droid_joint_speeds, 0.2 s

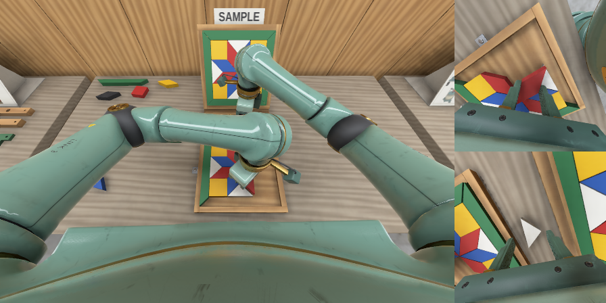R joints 65 14 -58 85 106 -134 30, 511 -69 51, 0 2 -100, 97 -22 -1, 64. L joints 73 0 -86 113 115 -130 21, 284 -63 65, 1 0 -100, -70 72 0, 37. Torso joints 317. Base. Camera 139 -2 485, 48 -1 -88, -2 -100 0

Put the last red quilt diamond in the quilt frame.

[0.00, 0.00, 0.00, 0.00, 0.00, 0.00, 0.00, 0.42, -0.04, -0.03, -0.01, -0.05, -0.05, 0.00, -0.03, 0.75, 0.000, 0.000, 0.000, 0.00]
